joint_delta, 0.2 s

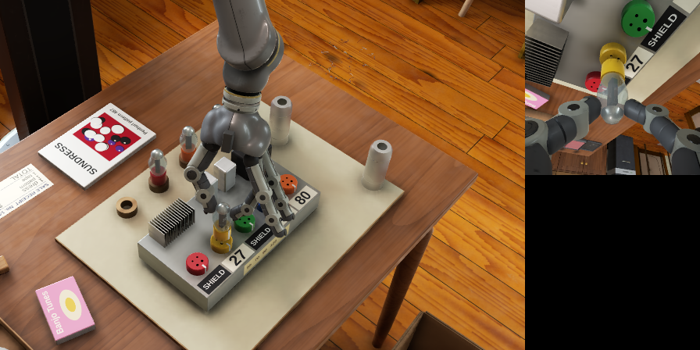R joints -14 53 -14 88 -30 32 -20, 746 -52 169, 27 -34 -90, 79 61 1, 21, tips 0 -23 175, 30 105 172, 0 21 177, -30 103 173. Torso joints 866. Camera 1353 -516 1131, -49 44 -75, 60 79 7

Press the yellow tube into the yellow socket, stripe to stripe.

R499506499498501495505486t500527488i500503498m500460478r500506497
